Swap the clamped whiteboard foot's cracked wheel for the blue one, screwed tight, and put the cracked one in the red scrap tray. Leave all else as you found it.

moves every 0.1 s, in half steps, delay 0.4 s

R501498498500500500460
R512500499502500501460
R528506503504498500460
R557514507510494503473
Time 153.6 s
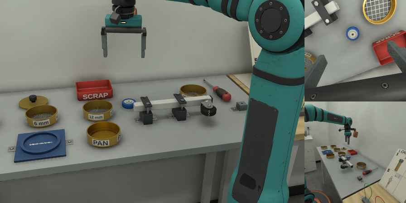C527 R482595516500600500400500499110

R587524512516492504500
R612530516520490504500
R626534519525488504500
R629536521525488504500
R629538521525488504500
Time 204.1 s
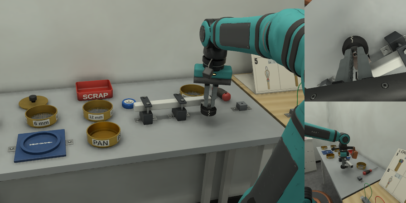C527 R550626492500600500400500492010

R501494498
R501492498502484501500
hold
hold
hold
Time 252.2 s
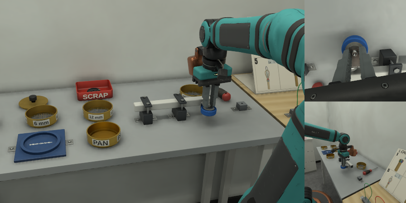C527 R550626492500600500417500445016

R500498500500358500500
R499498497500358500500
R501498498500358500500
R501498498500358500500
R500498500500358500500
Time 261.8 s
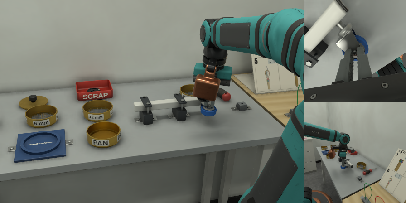C527 R550626492500600500590500456009

R501500498501642498500
R501500498500642500500
R501500498500642500500
R501500498500642500500
R501500498501642498500
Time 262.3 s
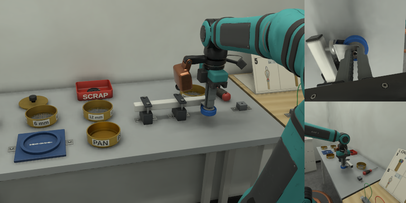C527 R550626492500600500506500400009

R501500498501642498500
R501500498501642498500
R501500498500642500500
R501500498500642500500
R501500498500642500500
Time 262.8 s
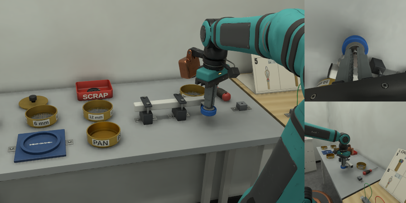C527 R550626492500600500417500445009

R501500498500640500500
R501500498498640499500
R501500498498642499500
R501500498498642499500
R501500498498642499500
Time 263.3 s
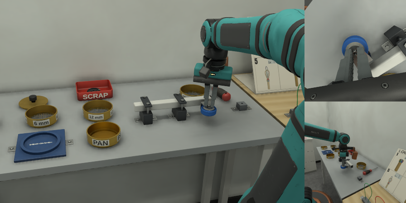C527 R550626492499600500410499544009

R501500498498640499500
R501500498498642499500
R501500498498642499500
R500500500498642499500
R500500500500642500500
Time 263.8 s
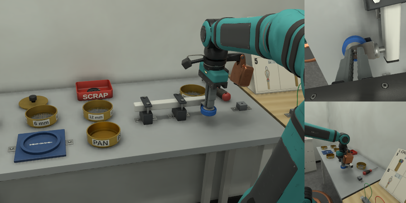C527 R550626492499600500493500600009

R500500500500634500500
R500500500500596500500
R500500500500550500510
R501500498500514500507
hold
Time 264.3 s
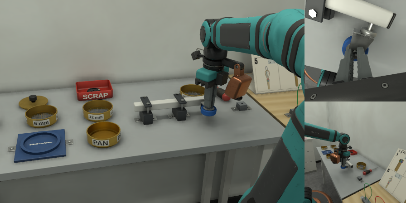C527 R550626492500600500583500556009

hold
hold
hold
R498498499500492500500
R498498499500454500500
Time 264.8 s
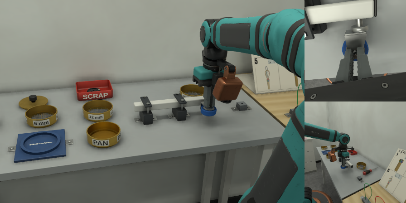C527 R550626492500600500593500537016

R498498499500408500500
R501498498500374500500
R501498498500362500500
R501498498500358500500
R499498497500358500500
